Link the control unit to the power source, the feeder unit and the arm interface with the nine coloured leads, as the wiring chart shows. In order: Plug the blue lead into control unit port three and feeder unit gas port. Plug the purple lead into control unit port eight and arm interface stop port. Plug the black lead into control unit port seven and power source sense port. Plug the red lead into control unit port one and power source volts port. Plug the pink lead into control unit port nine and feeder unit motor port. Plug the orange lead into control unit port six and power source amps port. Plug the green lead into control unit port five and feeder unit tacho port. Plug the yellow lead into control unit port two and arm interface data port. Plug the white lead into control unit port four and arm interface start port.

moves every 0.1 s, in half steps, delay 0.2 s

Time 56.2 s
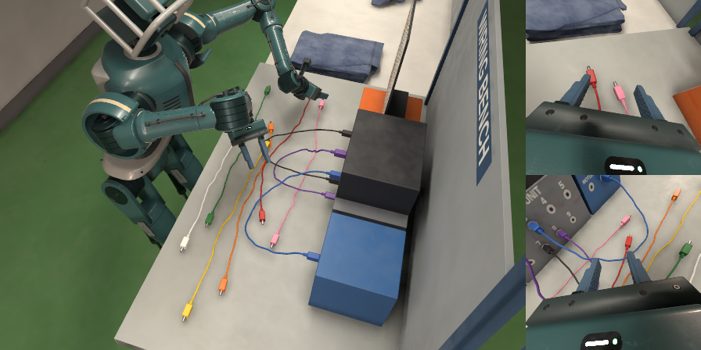C550 R502768482536561430411500454047e482692459 L556779593553562558574500432078e501713623

R500530500e504530498 L495504520500488500500
R500516498 L497502514500492500500
hold
R500502500 L500502504500498500500
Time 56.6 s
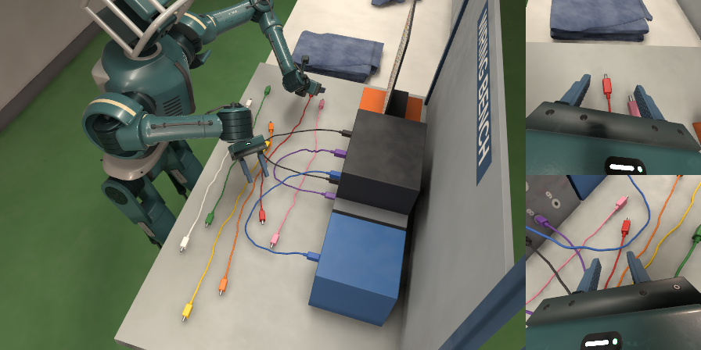C550 R501783481536561429411500455047e485703461 L554782602542562567585500447078e500714624

hold
R500500500
hold
hold
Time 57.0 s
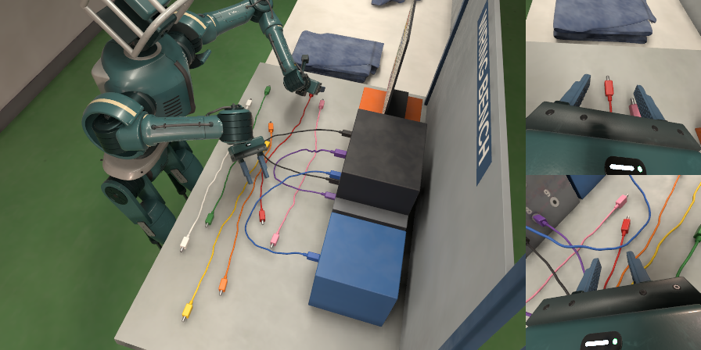C550 R501783481536561430411500455047e485703461 L554782603541562567585500448078e500714624

L500500500500500500460
hold
hold
hold
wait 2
